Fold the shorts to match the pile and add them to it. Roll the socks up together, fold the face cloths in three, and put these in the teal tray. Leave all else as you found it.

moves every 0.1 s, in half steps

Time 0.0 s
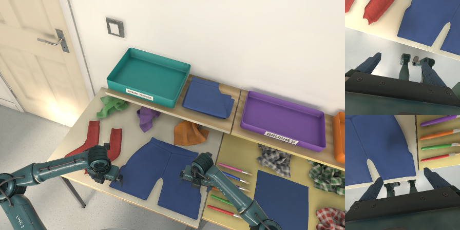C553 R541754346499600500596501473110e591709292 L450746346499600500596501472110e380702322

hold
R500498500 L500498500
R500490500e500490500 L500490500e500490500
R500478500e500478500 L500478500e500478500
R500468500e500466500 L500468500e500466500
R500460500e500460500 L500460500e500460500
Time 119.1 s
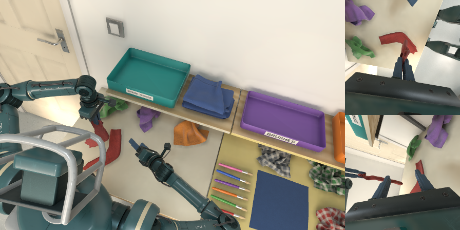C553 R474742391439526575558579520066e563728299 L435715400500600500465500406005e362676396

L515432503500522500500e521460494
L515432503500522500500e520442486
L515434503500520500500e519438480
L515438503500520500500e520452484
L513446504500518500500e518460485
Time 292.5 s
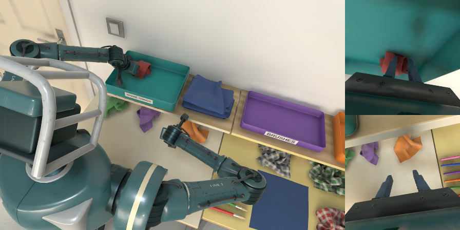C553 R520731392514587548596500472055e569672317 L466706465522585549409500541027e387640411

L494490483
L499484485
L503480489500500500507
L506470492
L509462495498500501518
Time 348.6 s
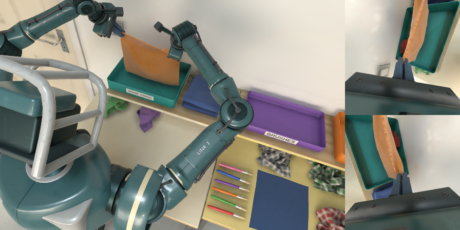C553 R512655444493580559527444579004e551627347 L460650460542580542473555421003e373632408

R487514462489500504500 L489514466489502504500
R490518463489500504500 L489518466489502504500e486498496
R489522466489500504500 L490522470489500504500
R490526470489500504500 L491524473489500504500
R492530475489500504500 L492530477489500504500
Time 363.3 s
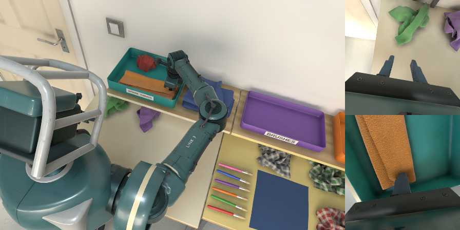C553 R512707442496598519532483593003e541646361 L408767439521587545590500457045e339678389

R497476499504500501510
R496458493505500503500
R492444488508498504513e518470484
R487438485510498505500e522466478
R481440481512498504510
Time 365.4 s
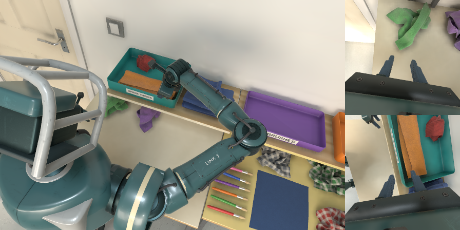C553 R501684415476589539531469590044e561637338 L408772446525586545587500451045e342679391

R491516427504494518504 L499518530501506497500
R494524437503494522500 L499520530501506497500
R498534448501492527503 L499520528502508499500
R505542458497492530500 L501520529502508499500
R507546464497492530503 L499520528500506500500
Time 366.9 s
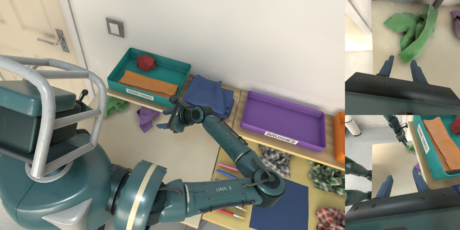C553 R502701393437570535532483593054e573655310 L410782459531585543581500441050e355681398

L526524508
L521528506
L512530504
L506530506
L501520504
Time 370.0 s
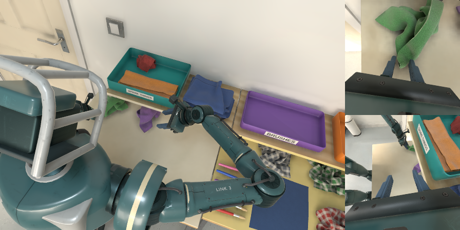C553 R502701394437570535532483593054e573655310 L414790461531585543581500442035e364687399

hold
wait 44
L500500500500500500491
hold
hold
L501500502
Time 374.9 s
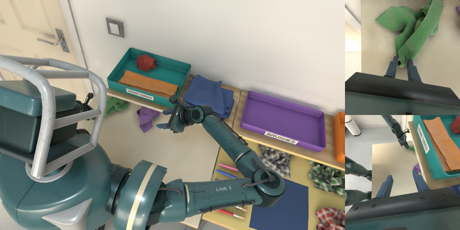C553 R502701394437570535532483593054e573655310 L414790461531585543581500442026e364687399

L501500502500500500492
hold
L500500500500500500497
hold
L500500500500500500494
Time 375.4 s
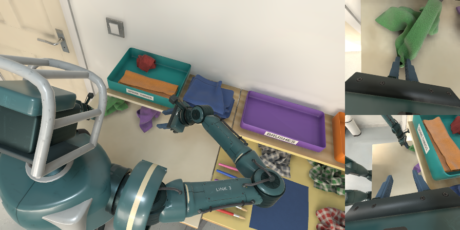C553 R502701394437570535532483593054e573655310 L414790461531585543581500442012e365687400

hold
L500500500498500501494
L500500500498500501494
L501500502500500500500
hold
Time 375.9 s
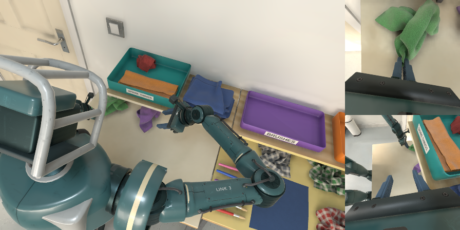C553 R502701394437570535532483593054e573655310 L414790461531585543581500442006e365687400

hold
L500500500500500500490
hold
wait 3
L501500502
L501498502
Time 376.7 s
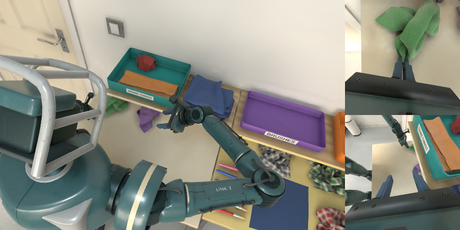C553 R502701394437570535532483593054e573655310 L414790462531585543581500442005e365687400

hold
hold
R500500500501500502500 L496492489
R500502500501500504500 L492480477
R499502498502500506500 L490470463
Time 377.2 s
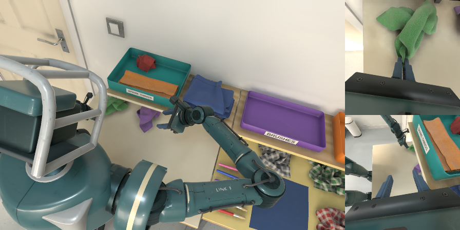C553 R502701394436568535533483593054e573656310 L413787459531585543581500442005e361686399

R497502499501500508503 L491462454
R497502499501500510500 L494452449
R497502499502500512500 L497448446498502501500
R499502498504502511500 L500446443
R499504498502502512500 L504446442496504501500
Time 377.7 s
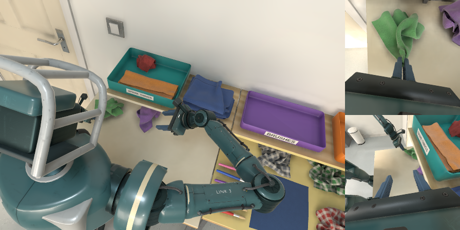C553 R501702393430561537535484592057e573658307 L412774444531585542581500441005e345681392

R497504497502500512500 L504446442
R497504499502500512500 L505444444499502503500e466468486
R497504499501500510500 L507444445499502503500
R499502498501500510500 L510440448496504501500
R499502496502500512500 L514438453
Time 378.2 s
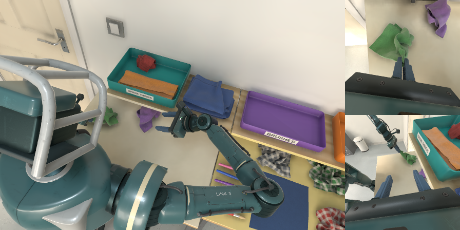C553 R501702393424553538536487592057e573661305 L413758430531586540579500439005e336673388

R497502497502502512500 L518436458498504501500
R497504499502502512500 L522432465
R497504499502500512500 L524430471
R499504498504500511500 L526430477500502500500
R499502496504500511500 L528430476500504500500
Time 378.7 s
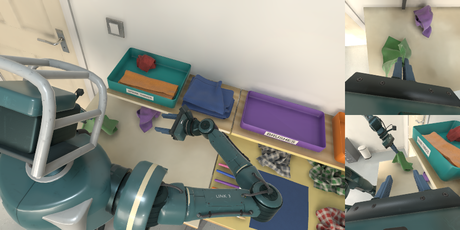C553 R500703392419543539538488592057e573664303 L420739422531586539578500438005e333668386

R499502498502500512500 L529430478500504500500
R497502499501502510500 L529430478e507478515
R497504499501502510500e499504498 L529430478500504500500
R499502496502500512500 L528428476
R499502498502500512500 L528428476
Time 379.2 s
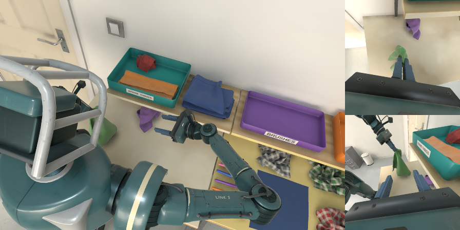C553 R499704391415534541540491591057e573666302 L427720416532586539577500436005e334663390

R497504497502500512503 L529430478498502501500
R497502499502500512500 L528428482498504501500
R499504498502500512500e496522493 L527426485
R499502498502500512500 L527426487
R499504496502500512500 L527426487501502497500
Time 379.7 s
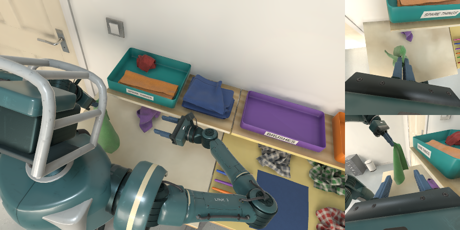C553 R499704391412523541541494591060e572671301 L434700412532587538576500435005e341657396

R497502497502502512500e495520491 L527426491
R497502497501502510500 L525424494
R499502498501500510500 L525424494502500499500e530460522
R500502500502500512500e494524494 L525424494e532456519
R499504496502500512500 L525424494
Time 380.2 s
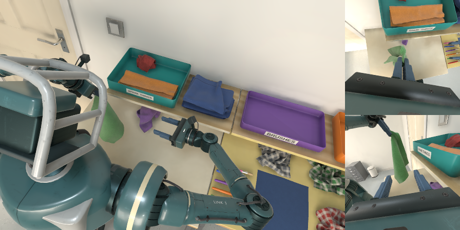C553 R499705390410513542542497591060e570676299 L441680410533586539576500435005e349647401

R499504496502502512500 L526424496
R499502498504500511500e491524492 L524424496501502497500
R499502498504500511500 L523426494
R499502496501500510500e489526493 L523432494
R499502498501500508500 L522438495
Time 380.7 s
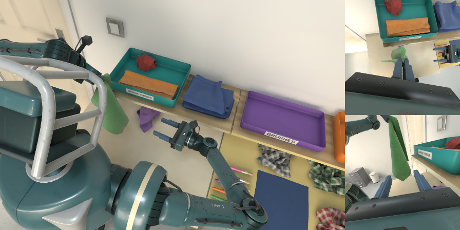C553 R498705389410503543543499590060e568682297 L447661409534585540576500435005e358637405

R500502500501502508500 L516450497502500499500
R499502498e494516494 L512462498
R497500499501500504500e494512496 L508480497
Re497506499 L502494499
hold
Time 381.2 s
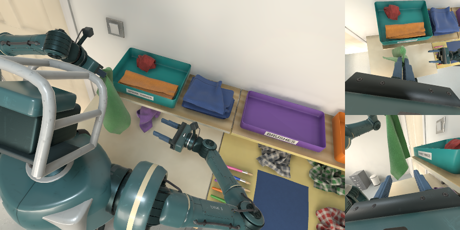C553 R498706389410500543543500590060e567685296 L449654408534585541576500435005e362632405

R500502500
hold
hold
hold
hold
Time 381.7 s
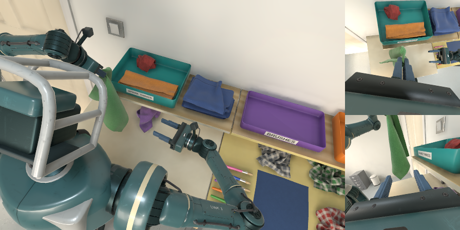C553 R498706389410500543543500590060e567685296 L449654408534585540576500435005e362632405

hold
hold
hold
hold
hold
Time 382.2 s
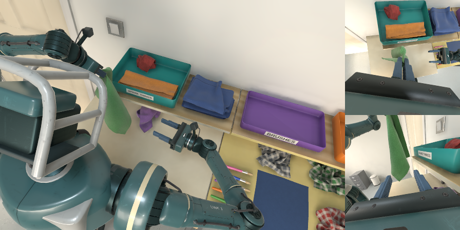C553 R498706389410500543543500590060e567685296 L449654408534585540576500435005e362633405

hold
hold
hold
hold
hold
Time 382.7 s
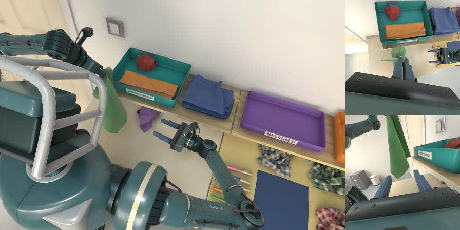C553 R498706389410500543543500590060e567685296 L449654408534585540576500435005e362633405

hold
hold
hold
hold
hold
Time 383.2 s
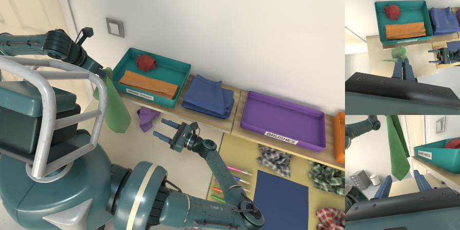C553 R498706389410500543543500590060e567685296 L449654408534585540576500435005e362633405

hold
hold
hold
hold
hold
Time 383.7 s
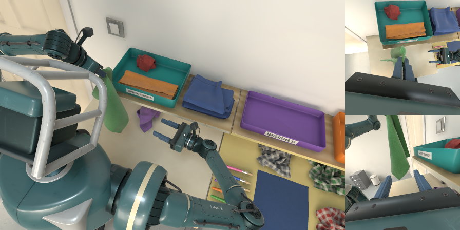C553 R498706389410500543543500590060e567685296 L449654408534585540576500435005e362632405

hold
hold
hold
hold
hold
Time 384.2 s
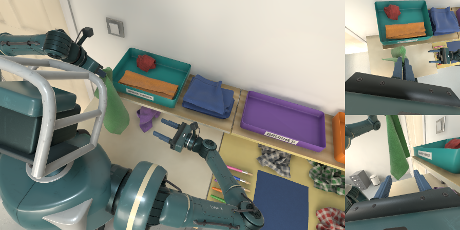C553 R498706389410500543543500590060e567685296 L449654408534585540576500435005e362633405

hold
hold
hold
hold
hold
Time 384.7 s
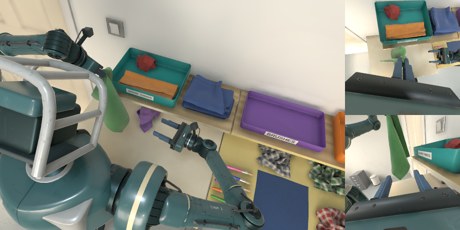C553 R498706389410500543543500590060e567685296 L449654408534585540576500435005e362632405

hold
hold
hold
hold
hold
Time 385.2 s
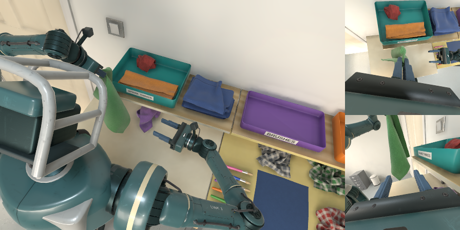C553 R498706389410500543543500590060e567685296 L449654408534585540576500435005e362633405

hold
hold
hold
hold
hold
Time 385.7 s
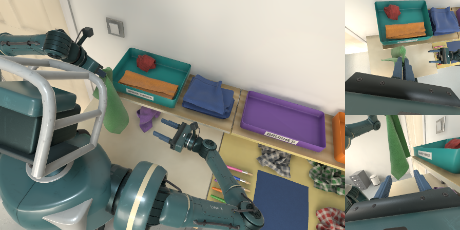C553 R498706389410500543543500590060e567685296 L449654408534585540576500435005e362633405

hold
hold
hold
hold
hold
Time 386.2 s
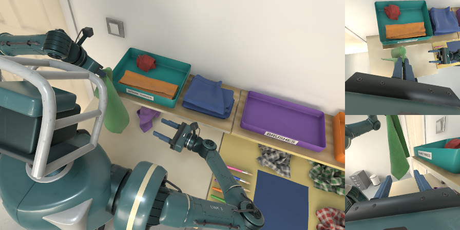C553 R498706389410500543543500590060e567685296 L449654408534585540576500435005e362633405

hold
hold
hold
hold
hold
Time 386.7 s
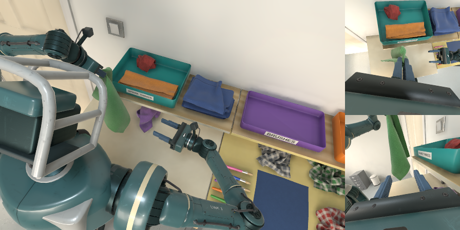C553 R498706389410500543543500590060e567685296 L449654408534585540576500435005e362633405

hold
hold
hold
hold
hold
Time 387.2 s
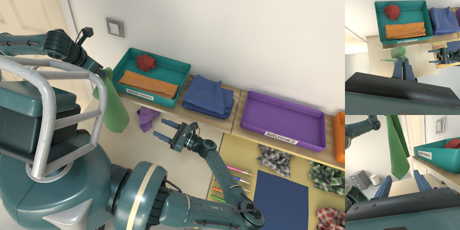C553 R498706389410500543543500590060e567685296 L449654408534585540576500435005e362633405

hold
hold
hold
hold
hold
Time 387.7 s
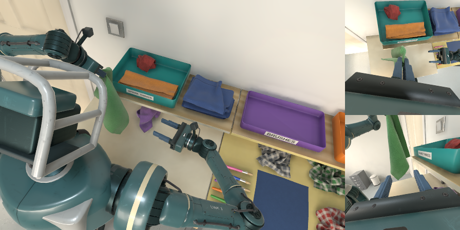C553 R498706389410500543543500590060e567685296 L449654408534585540576500435005e362633405

hold
hold
hold
R500498500500500500496 L502500499501506502500
L502500499504512505500
R499498503e496508499 L499500498505518509500
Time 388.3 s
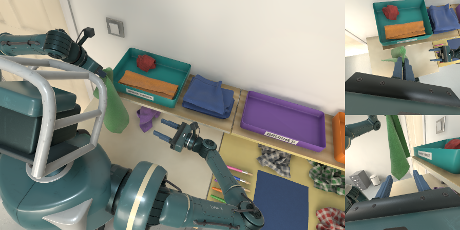C553 R498705389410500543543500590056e567685296 L449654408534585540572503431005e362633405

R499498503500498500500e493514498 L499500498508522510500
R498498501e494512500 L500500500508526512500
R498498501500498500500e496508499 L502500499509528514500
R496498501e494510502 L502500499509530516500
R497498503500498500500e494510502 L501500497511530515500
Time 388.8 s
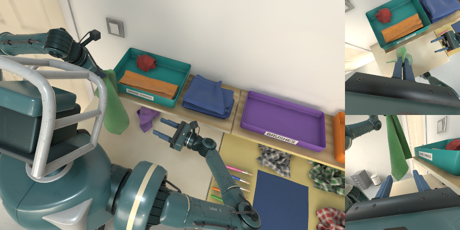C553 R498705390409500542542500591056e565688296 L449654408533586538552517416005e363632405

Re496508501 L499498498511528513500
R498498501 L499498498509528514500
R498496501500498500500e494512500 L502500499509530514500
R499496503e492512503 L502500499509530514500
R497498503e494510502 L501500497509530514500
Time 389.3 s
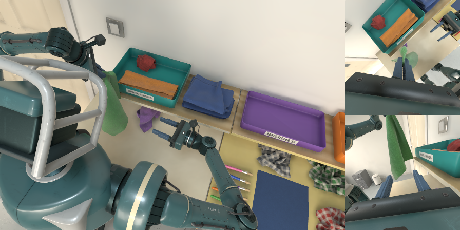C553 R497704390409500540540500591056e564691297 L450654408532587537526530408005e364632406

R496498501500498500500e494510502 L501500497509528514500
R496498501e494512502 L501500497511530513500
R499496503500498500500e494510502 L500500500511530513500
R498496501e494510502 L500500500509530514500
R498496501500498500500e494510500 L500500500509530514500
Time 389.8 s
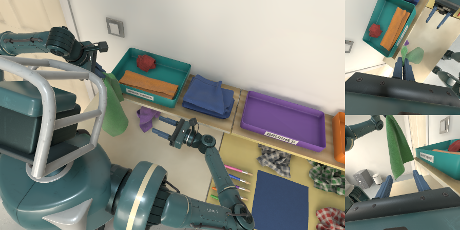C553 R496703391408500539539500592056e562693297 L450654407531588536496539408005e364632406

R496498501e492510503 L501500497509530514500
Re492510503 L501500497509528514500
R498498501500498500500 L501500497509530514500
R499498503e492510503 L499500498509530514500
R497496503500498500500e491512503 L500500500508530512500
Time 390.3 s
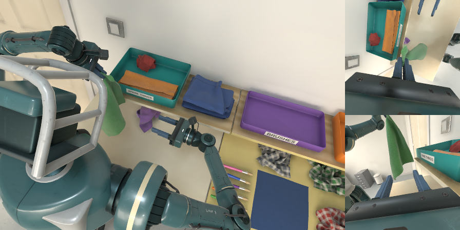C553 R496703391407500537537500593056e561696298 L450654407530589535467544417005e366632406

Re492512503 L502500499508530512500
R498496501500498500500 L501500497509530514500e499492498
R498496501 L501498497509530514500
R496498501500498500500 L500498500508530512500
R496498501 L500500500508530512500
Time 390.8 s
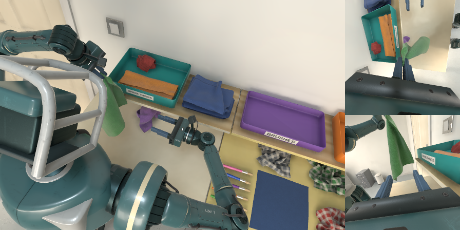C553 R495702392407500536536500593056e560697298 L450654407529590533441544433005e366631406

R497498503500498500500 L500500500508530512500
R499496503 L501500497508532512500
R499498503500498500500 L501500497508532512500
R498498501 L501500497509530514500
R498498501 L501500497509530514500
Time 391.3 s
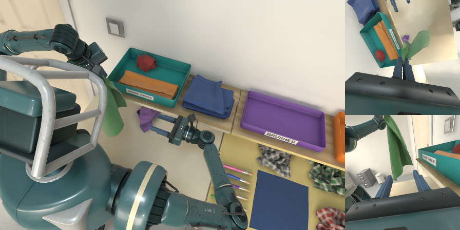C553 R495701392406500535535500594056e560697300 L450654406528590532420540456005e367631406

R499496503500498500500 L501500497508530512500
R499496503 L500500500508530510500
R497498503500498500500 L500500500506530513500
R496498501 L500500500506532513500
R498496501500498500500 L501500497508532512500
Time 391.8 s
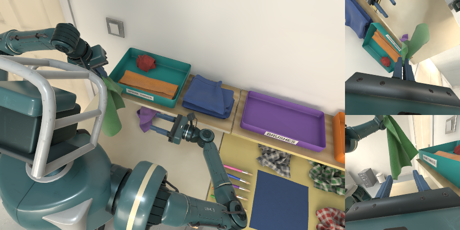C553 R494701393406500533533500594056e559697301 L451654406527591531407533483005e368632407

R498496501 L501500497508530512500
L501500497508530512500
R496498501500498500500 L502500499506530511500
L500500500506532511500e499496498
R497498503500498500500 L500500500508532510500
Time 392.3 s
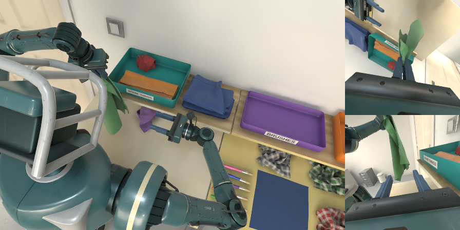C553 R493700393405500532532500595056e559697302 L451655406525592529403523512005e369632407

L499498498508530510500
R498496501500498500500 L501500497508528510500
R498496501 L502500499505526509500
L500500500504522507500
R498500501 L499500498504516505500
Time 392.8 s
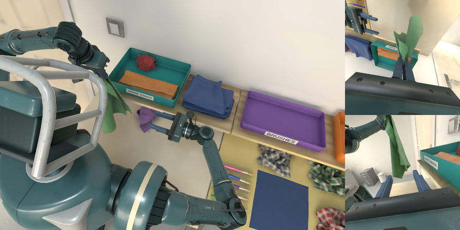C553 R493699393405500531531500595056e559697303 L451654405525593528407514535005e370632407

L499500498
L500500500501502502500
hold
hold
hold
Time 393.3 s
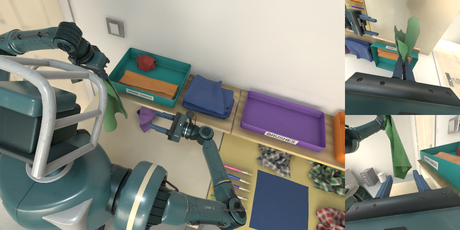C553 R493699393405500531531500595056e559697303 L451654405525593528408513537005e370632407

hold
hold
hold
hold
hold
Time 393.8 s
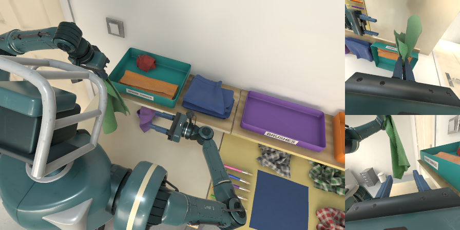C553 R493699393405500531531500595056e559697303 L451654405525593528408513537005e370632407

hold
hold
hold
hold
hold
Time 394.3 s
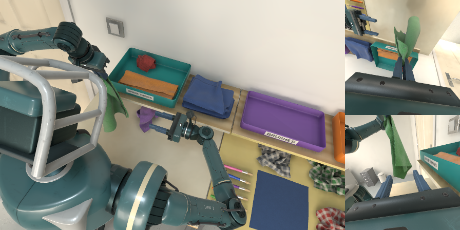C553 R493699393405500531531500595056e559697303 L451654405525593528408513537005e370632407

hold
hold
hold
hold
hold
